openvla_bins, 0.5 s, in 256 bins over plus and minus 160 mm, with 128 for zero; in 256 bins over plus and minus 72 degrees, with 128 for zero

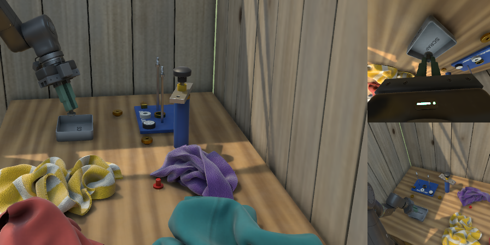R -317 -47 1454, 36 93 6, 61 -29 74, 11. Base. Camera 575, 2 -93 -37

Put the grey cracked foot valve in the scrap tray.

126 130 128 128 129 128 18 128 128 128
